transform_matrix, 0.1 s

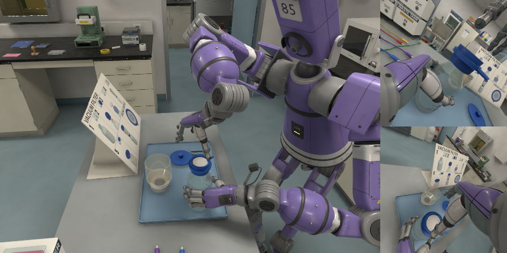R 474 -66 240, 0 0 -100, 19 -98 0, 96, tips 16 -12 123, 24 106 124, 6 106 125, -10 40 66. L 465 -48 93, 0 -94 -34, -100 0 0, 77, tips 15 0 124, 21 -92 125, 4 -93 125, -13 -93 121. Base. Camera 819 422 712, -47 -69 -56, -82 57 0
right matrix: 0.981 0.194 -0.002 0.474 0.194 -0.981 0.001 -0.066 -0.002 -0.001 -1.000 0.240; gripper: 0.096; thumb: 0.016 -0.012 0.123; index: 0.024 0.106 0.124; middle: 0.006 0.106 0.125; ring: -0.010 0.040 0.066
left matrix: 0.000 -1.000 0.005 0.465 -0.342 -0.004 -0.940 -0.048 0.940 -0.002 -0.342 0.093; gripper: 0.077; thumb: 0.015 0.000 0.124; index: 0.021 -0.092 0.125; middle: 0.004 -0.093 0.125; ring: -0.013 -0.093 0.121
base: 0.000 0.000 0.000

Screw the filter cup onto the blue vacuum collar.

right matrix: 0.869 0.495 -0.002 0.491 0.495 -0.869 0.000 -0.103 -0.002 -0.001 -1.000 0.243; thumb: 0.015 -0.012 0.123; index: 0.024 0.105 0.124
left matrix: 0.001 -1.000 0.005 0.465 -0.343 -0.005 -0.939 -0.048 0.939 0.000 -0.343 0.093; gripper: 0.062; thumb: 0.017 -0.034 0.122; index: 0.020 -0.073 0.125; middle: 0.004 -0.083 0.125; ring: -0.012 -0.087 0.122
